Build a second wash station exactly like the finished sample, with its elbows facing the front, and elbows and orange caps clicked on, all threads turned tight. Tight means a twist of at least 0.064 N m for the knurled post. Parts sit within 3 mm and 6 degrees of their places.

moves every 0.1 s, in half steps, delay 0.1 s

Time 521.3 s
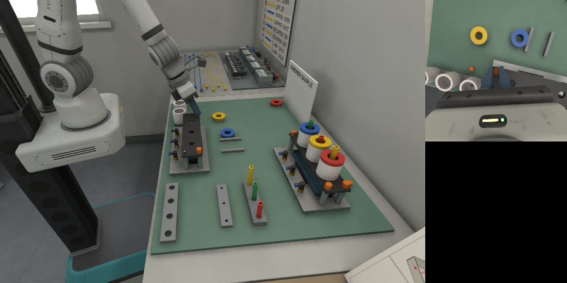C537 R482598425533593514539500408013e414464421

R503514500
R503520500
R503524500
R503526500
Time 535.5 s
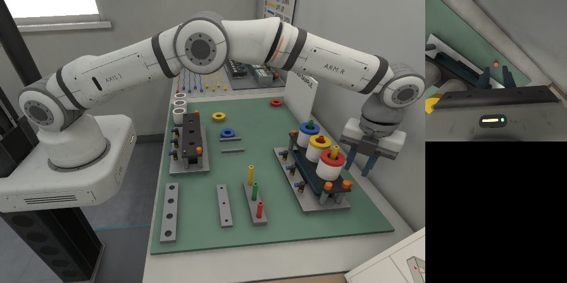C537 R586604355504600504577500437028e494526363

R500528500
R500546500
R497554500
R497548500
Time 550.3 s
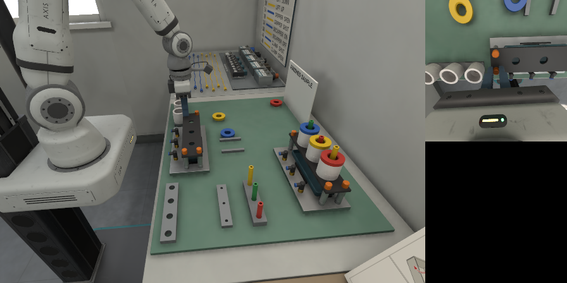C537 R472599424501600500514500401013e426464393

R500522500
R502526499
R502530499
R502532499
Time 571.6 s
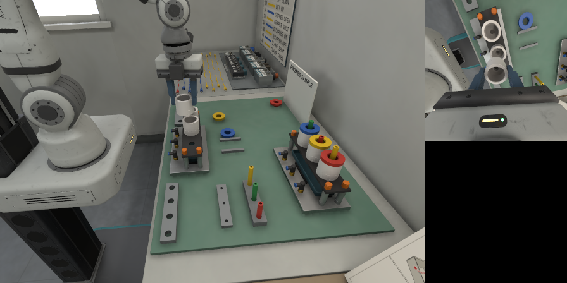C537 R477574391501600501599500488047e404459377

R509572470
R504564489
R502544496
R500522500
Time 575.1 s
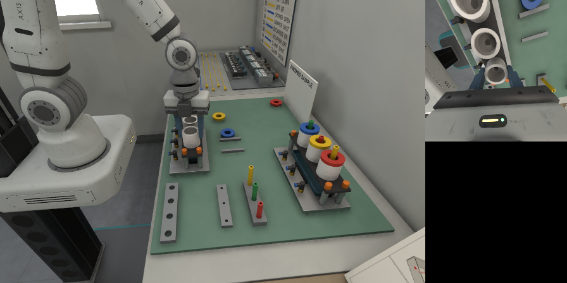C537 R480593383501600500599499489047e422462378

R500496500
R500478500
R500458497
R512440483
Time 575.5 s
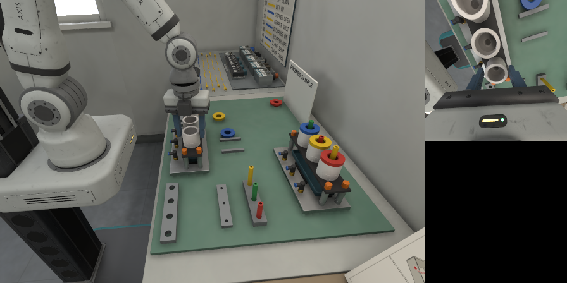C537 R480592383501600500599499489055e421461378

R527438463500498500471
R549468439
R562506421
R572530410
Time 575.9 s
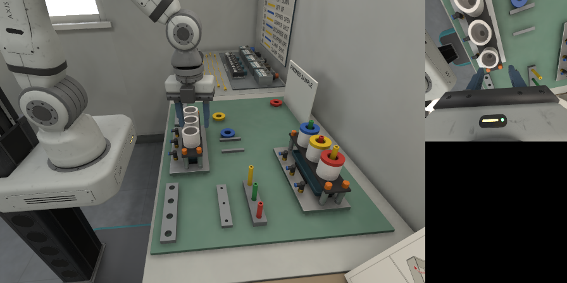C537 R485581376501600500599499489053e416460376

R574534409
R572534410
R572534410
R572534408
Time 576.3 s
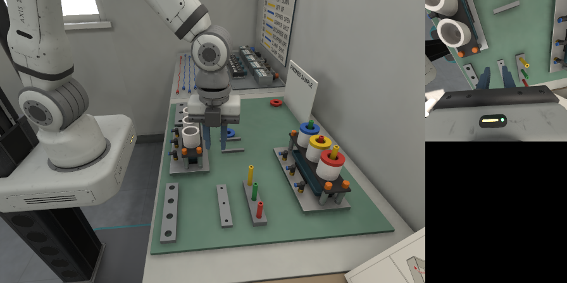C537 R500588358500600500599500489026e433465370

R571534409
R571534412
R569532416
R554526432
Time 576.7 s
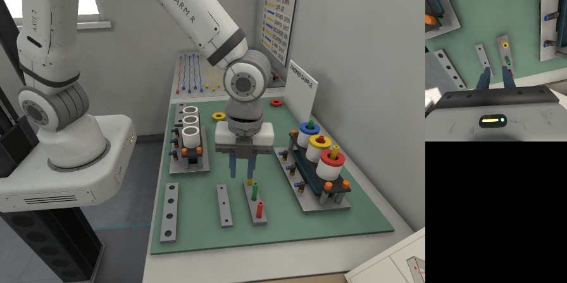C537 R514594340500600500599500489026e448473360

R535518454
R518508478
hold
R502500499
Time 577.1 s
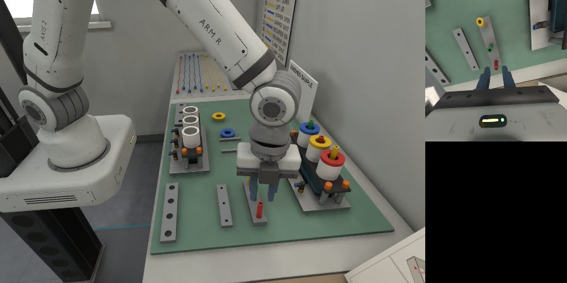C537 R522598329500600500599500489026e455479354

hold
hold
R497516500500502500500
R496532498
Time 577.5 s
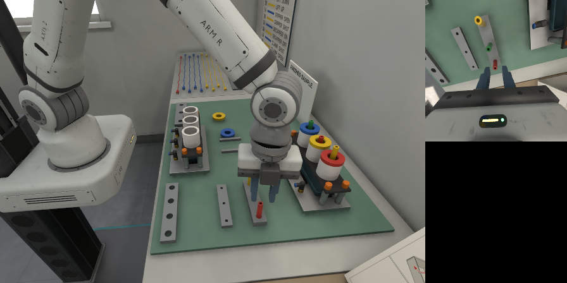C537 R522599329501600500599499489026e456479354

R495540497
R499534498
R500518500
R500506500
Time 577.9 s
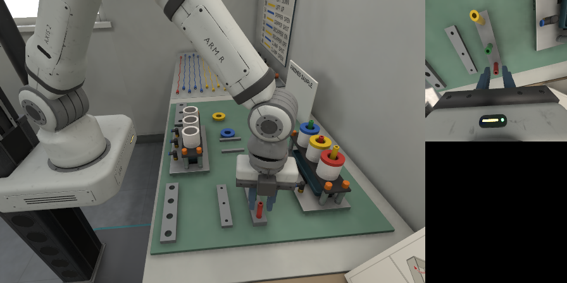C537 R522606329500600500599500489026e459481353

hold
R498500501500500500482
R500500500
R500500500
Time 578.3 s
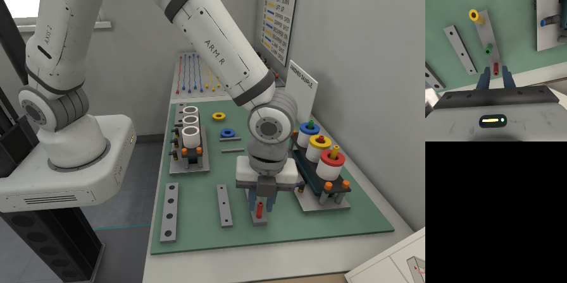C537 R522606329500600500599500489025e459482353

hold
hold
hold
hold
R500500500500500500497
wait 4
R500476500
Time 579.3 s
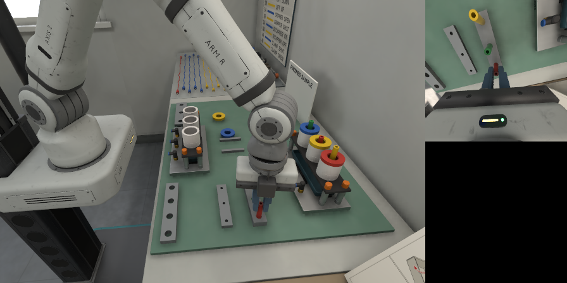C537 R522606329500600500599500489011e459482353

R497452505
R484430525
R468428550
R453438573
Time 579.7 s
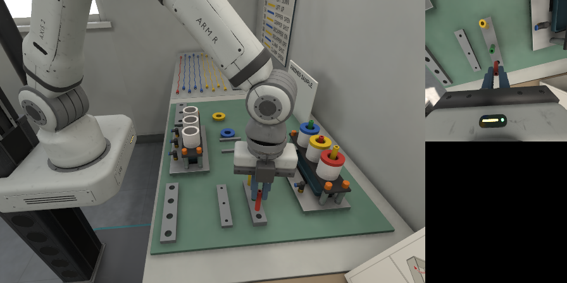C537 R520596332500600500599499489011e454478355

R445452586
R440462593
R442464594
R442464594
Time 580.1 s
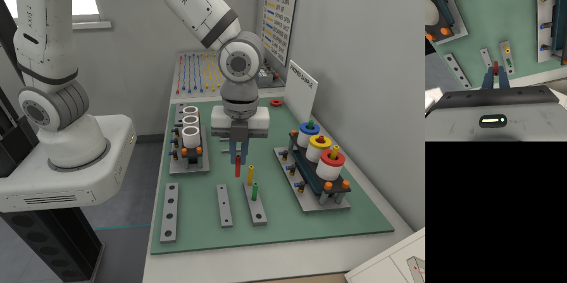C537 R509586349501600499599499489011e441469365

R442462594
R440462595
R439462594
R440464593
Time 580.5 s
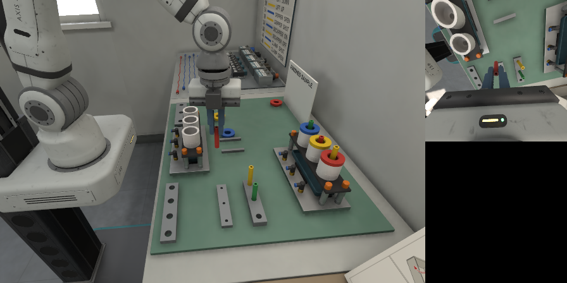C537 R497579369501600499599499489011e426463373

R442464594
R442462594
R443466593
R452488578
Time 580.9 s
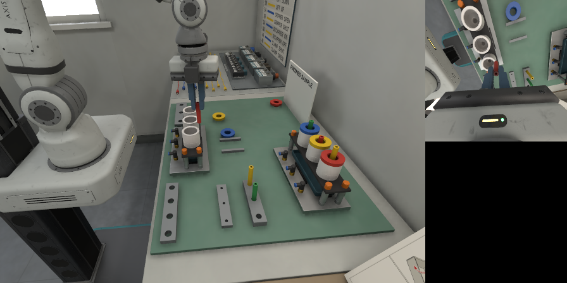C537 R485571387501600499599499489011e410460377

R464514561
R482540535
R493554513
R498554501
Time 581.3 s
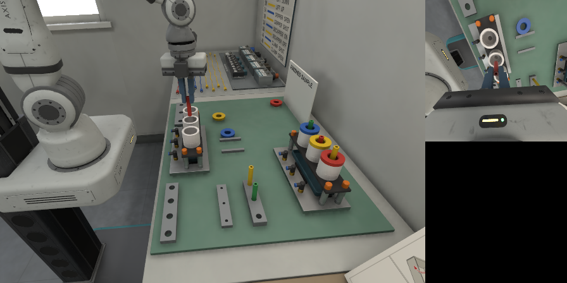C537 R479575398501600500599499489011e406460378

R500544500
R500524500
hold
R500500500
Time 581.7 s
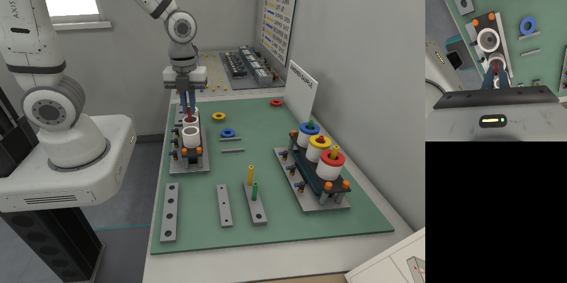C537 R479583398500600500599500489011e413460379

hold
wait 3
R500502500
R502506499
R502510499
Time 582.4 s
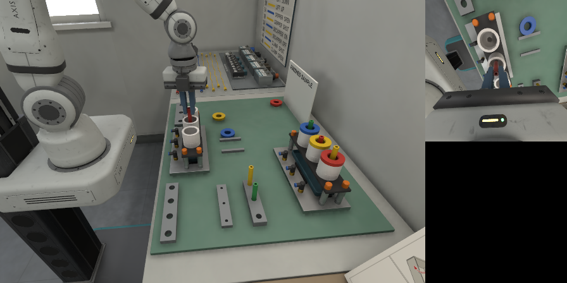C537 R479583398501600500599499489011e413460380

R500512500
R500514500
R500512500
R500512500
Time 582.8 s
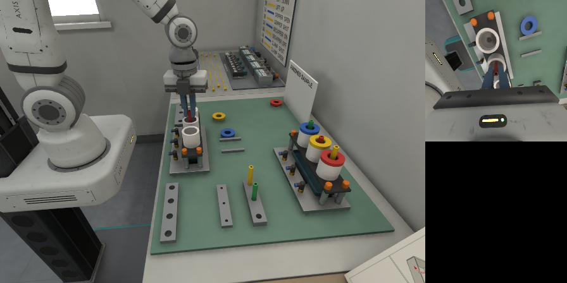C537 R479586398500600500599500489011e415461380

R500512500
R500510500
hold
hold
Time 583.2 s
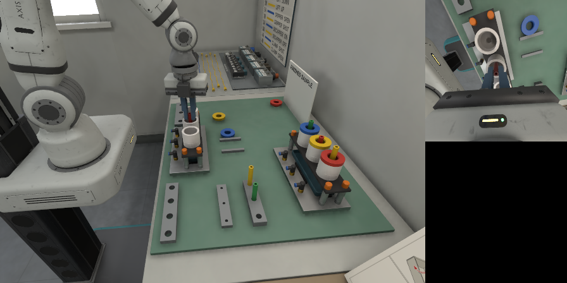C537 R479587398501600500599499489011e417461381

R500500500
hold
hold
hold
R500500500500500500508
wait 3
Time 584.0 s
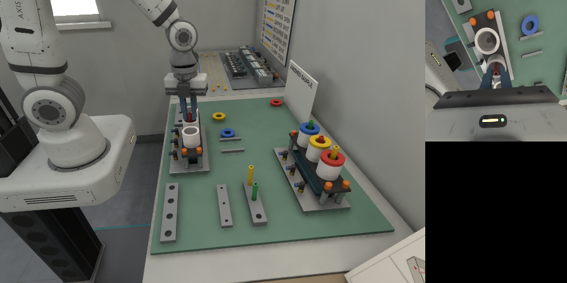C537 R479587398501600500599499489019e417461381

R500490500
R500470500
R508452491
R530450467
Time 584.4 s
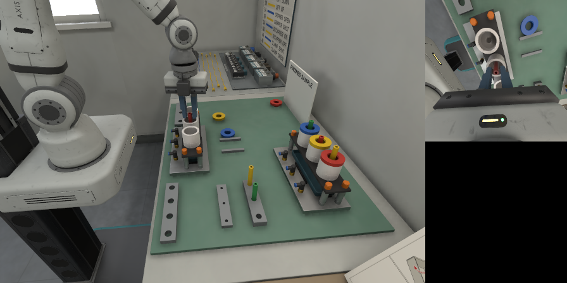C537 R479585398500600500599500489019e415460380

R554464442500500500507
R570494424
R577516417
R581526411
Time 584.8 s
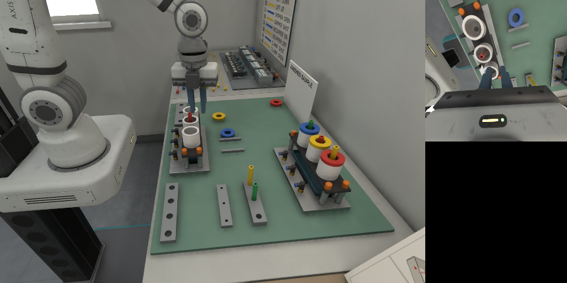C537 R488578388501600500599499489019e416461378

R583528412
R582528413
R580528414
R579528413
